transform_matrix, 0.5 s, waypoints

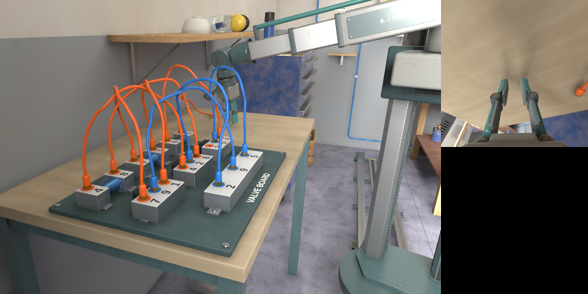R 192 -638 32, -19 3 -98, -16 -99 0, 24. Base. Camera 1192 42 355, -76 -55 -34, -59 81 0
matrix: 0.968 -0.162 -0.192 0.192 -0.159 -0.987 0.034 -0.638 -0.195 -0.002 -0.981 0.032; gripper: 0.024
base: 0.000 0.000 0.000

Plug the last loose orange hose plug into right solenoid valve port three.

matrix: 0.874 0.151 -0.462 0.161 0.134 -0.989 -0.070 -0.717 -0.467 0.000 -0.884 0.034
